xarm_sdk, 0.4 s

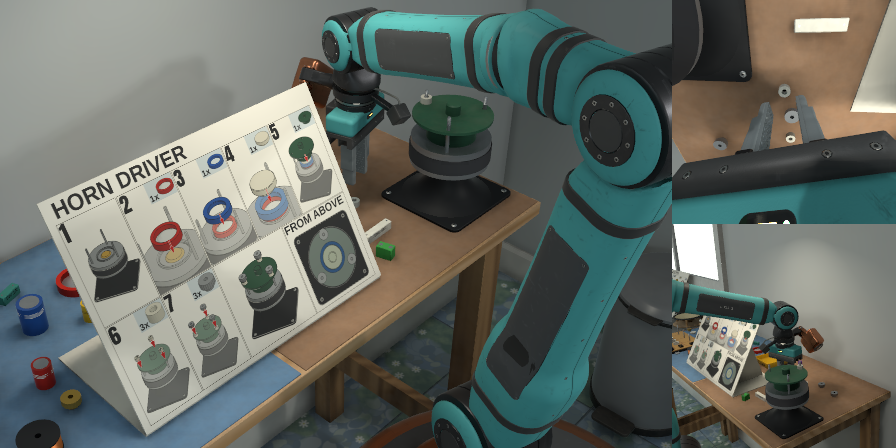R 442 -48 66, 0 0 -100, -41 91 0, 30. Base. Camera -501 712 818, 65 -50 -58, -61 -79 0
arm.set_servo_cartesian([441.8, -47.9, 65.7, -179.9, -0.1, -155.8])
arm.set_gripper_position(229)
base.move(0.0, 0.0, 0.0)

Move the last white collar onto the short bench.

arm.set_servo_cartesian([435.9, -91.2, 193.2, -179.9, 0.0, -150.7])
base.move(0.1, 0.2, 0.0)
